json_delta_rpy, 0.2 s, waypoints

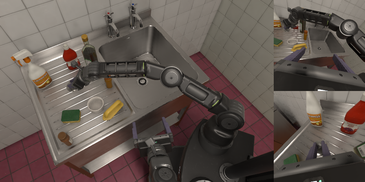R 861 -141 376, 68 7 -73, 10 -100 0, 19. L 376 -21 533, 40 -77 -50, -86 -50 7, 110. Camera 333 254 1265, 17 -47 -87, -93 -36 1

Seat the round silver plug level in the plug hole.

{"right": {"position": {"x": -4.2, "y": -4.0, "z": 4.8}, "rotation": {"roll": 0.0, "pitch": 0.1, "yaw": -1.0}, "grip": 0.00}, "left": {"position": {"x": -0.3, "y": -0.1, "z": 0.1}, "rotation": {"roll": 0.0, "pitch": -0.1, "yaw": 0.0}}}
